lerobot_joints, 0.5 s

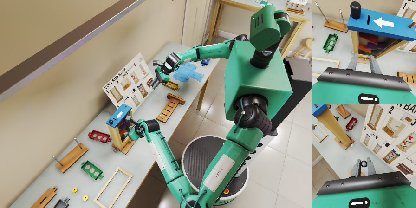R joints 41 36 -47 126 -140 85 32, 553 -102 1031, 52 32 -79, 53 -85 0, 19. L joints 43 53 -52 118 41 -64 -144, 622 230 1001, 64 -24 -73, -35 -94 0, 36. Torso joints 716. Base. Camera 365 753 1936, 12 -61 -78, -98 -19 -1
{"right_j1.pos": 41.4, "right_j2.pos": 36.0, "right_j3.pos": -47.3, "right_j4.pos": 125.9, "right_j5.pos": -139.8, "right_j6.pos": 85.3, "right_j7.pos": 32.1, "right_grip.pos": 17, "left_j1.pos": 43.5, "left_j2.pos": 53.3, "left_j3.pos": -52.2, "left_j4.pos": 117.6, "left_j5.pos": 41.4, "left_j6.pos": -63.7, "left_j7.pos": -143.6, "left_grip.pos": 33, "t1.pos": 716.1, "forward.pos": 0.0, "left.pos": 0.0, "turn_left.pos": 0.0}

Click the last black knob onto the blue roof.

{"right_j1.pos": 53.7, "right_j2.pos": 18.7, "right_j3.pos": -54.4, "right_j4.pos": 119.0, "right_j5.pos": -143.6, "right_j6.pos": 96.2, "right_j7.pos": 42.0, "right_grip.pos": 0, "left_j1.pos": 33.0, "left_j2.pos": 49.2, "left_j3.pos": -55.6, "left_j4.pos": 111.7, "left_j5.pos": 28.1, "left_j6.pos": -54.7, "left_j7.pos": -141.1, "left_grip.pos": 33, "t1.pos": 716.0, "forward.pos": 0.0, "left.pos": 0.0, "turn_left.pos": 0.0}
